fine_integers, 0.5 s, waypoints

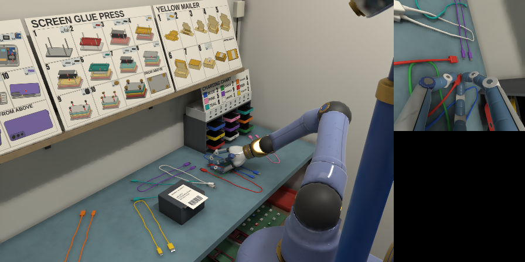R 584 -260 18, 77 43 -47, 63 -64 44, 12, tips 0 -14 147, 12 7 146, -11 9 146. Base. Camera -129 665 759, 59 -67 -45, -75 -66 0
58416,-26034,1788,23369,13345,16089,1239,0,-1405,14659,1214,740,14611,-1105,909,14628,0,0,0

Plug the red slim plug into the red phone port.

58446,-25895,2722,23336,13458,16132,0,0,-291,14198,-83,-78,13913,166,-95,13893,6,11,1
